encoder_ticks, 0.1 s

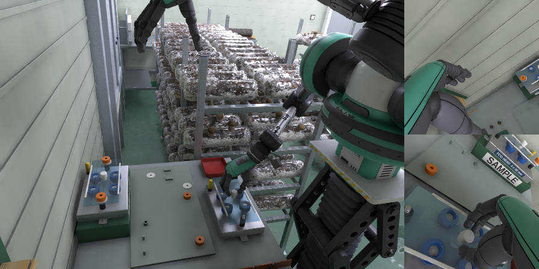R joints -21 44 -30 134 -8 -65 57, 292 -161 89, 2 2 -100, 100 -3 2, 26, tips 15 26 124, 24 68 126, 7 67 125, -10 42 57, -22 41 52. L joints 121 5 -86 61 -97 91 -124, 533 -50 606, 0 0 -100, -100 0 0, 96, tips 15 12 123, 21 -106 124, 4 -106 125, -13 -107 122, -28 -104 102. Torso joints 448. Base. Camera 603 526 720, -22 -85 -48, -97 22 6
1807,2547,1704,3568,1956,1305,2692,26,15,26,124,24,68,126,7,67,125,-10,42,57,-22,41,52,3426,2109,1073,2745,944,3078,633,96,15,12,123,21,-106,124,4,-106,125,-13,-107,122,-28,-104,102,448,0,0,2048

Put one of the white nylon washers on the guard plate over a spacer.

1807,2547,1704,3568,1956,1305,2692,29,15,25,124,24,69,126,7,68,125,-10,41,61,-21,38,56,3426,2109,1073,2745,944,3078,633,96,15,12,123,21,-106,124,4,-106,125,-13,-107,122,-28,-104,102,448,0,0,2048
